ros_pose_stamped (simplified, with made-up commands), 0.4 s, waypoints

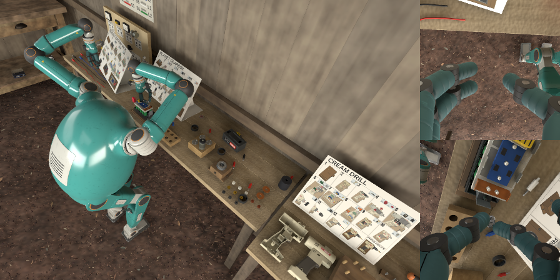R 345 90 150, 17 -8 -98, 88 45 11, 34, tips 0 -9 146, 12 74 147, -12 10 145. L 259 467 236, 0 0 -100, -2 -100 0, 27, tips 0 23 145, 12 -21 146, -12 -21 147. Base. Camera -309 -885 1075, 56 40 -73, 68 -73 11
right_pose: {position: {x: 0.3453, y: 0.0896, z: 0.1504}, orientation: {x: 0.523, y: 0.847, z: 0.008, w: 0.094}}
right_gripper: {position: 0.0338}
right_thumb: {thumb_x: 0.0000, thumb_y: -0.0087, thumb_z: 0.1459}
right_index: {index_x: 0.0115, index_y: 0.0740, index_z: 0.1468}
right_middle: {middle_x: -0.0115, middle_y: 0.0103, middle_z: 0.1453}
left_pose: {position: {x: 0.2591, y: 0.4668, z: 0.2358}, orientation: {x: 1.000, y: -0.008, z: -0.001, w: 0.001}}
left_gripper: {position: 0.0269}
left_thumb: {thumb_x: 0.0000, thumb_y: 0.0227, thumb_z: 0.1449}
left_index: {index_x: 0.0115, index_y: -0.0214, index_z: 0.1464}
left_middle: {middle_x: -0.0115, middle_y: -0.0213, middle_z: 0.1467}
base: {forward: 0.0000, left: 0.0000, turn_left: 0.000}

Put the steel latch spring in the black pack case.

right_pose: {position: {x: 0.3456, y: 0.0885, z: 0.1504}, orientation: {x: 0.523, y: 0.847, z: 0.009, w: 0.093}}
right_gripper: {position: 0.0189}
right_thumb: {thumb_x: 0.0000, thumb_y: -0.0065, thumb_z: 0.1450}
right_index: {index_x: 0.0115, index_y: 0.0734, index_z: 0.1473}
right_middle: {middle_x: -0.0115, middle_y: 0.0069, middle_z: 0.1441}
left_pose: {position: {x: 0.2595, y: 0.4655, z: 0.2363}, orientation: {x: 1.000, y: -0.008, z: -0.001, w: 0.000}}
left_gripper: {position: 0.0270}
left_thumb: {thumb_x: 0.0000, thumb_y: 0.0228, thumb_z: 0.1449}
left_index: {index_x: 0.0115, index_y: -0.0215, index_z: 0.1463}
left_middle: {middle_x: -0.0115, middle_y: -0.0214, middle_z: 0.1467}
base: {forward: -0.0015, left: 0.0077, turn_left: 0.000}
